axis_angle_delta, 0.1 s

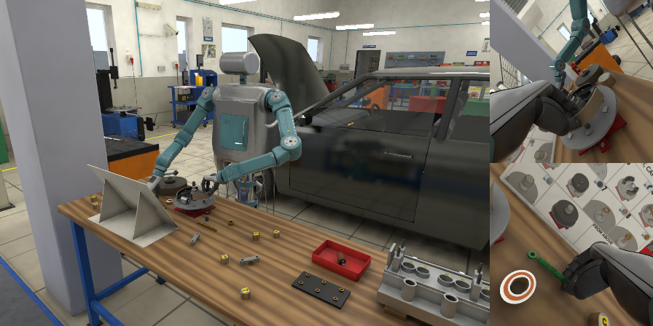R 528 -205 15, -1 0 -100, 100 7 -1, 7, tips 15 35 124, 24 57 125, 6 57 125. L 421 93 115, 2 -37 -93, -6 93 -37, 1, tips 15 -37 124, 23 -52 126, 7 -54 125. Base. Camera 1394 1086 715, -75 -59 -31, -62 78 1

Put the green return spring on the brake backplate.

right position: -0.2 -0.1 -0.3; rotation: -0.30 0.94 -0.16 0.4; gripper: 0.0; thumb: 0.2 1.8 -0.7; index: -0.2 -0.9 -0.3; middle: 0.0 -0.8 -0.4
left position: 0.6 -0.5 -0.5; rotation: -0.13 -0.17 -0.98 0.6; gripper: 0.0; thumb: 0.2 -1.6 -0.6; index: -0.2 1.0 -0.4; middle: -0.2 0.7 -0.4
base: 0.0 0.0 0.0
